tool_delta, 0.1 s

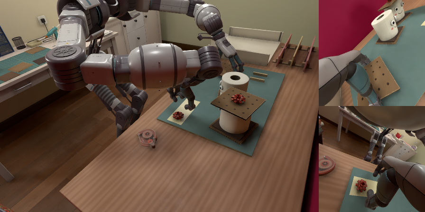R 44 532 682, 1 100 -1, -61 1 79, 32, tips 24 22 137, 24 94 138, 9 54 93. L 319 566 1014, 7 100 2, -59 2 81, 119, tips 21 21 149, 30 -136 150, 6 -136 151. Base. Camera 1396, -6 61 79, 100 9 0

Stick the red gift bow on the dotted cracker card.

R500500500500500500501t500500500i500500500m500500500 L499500497t500491503i500503501m500501500 B500500500
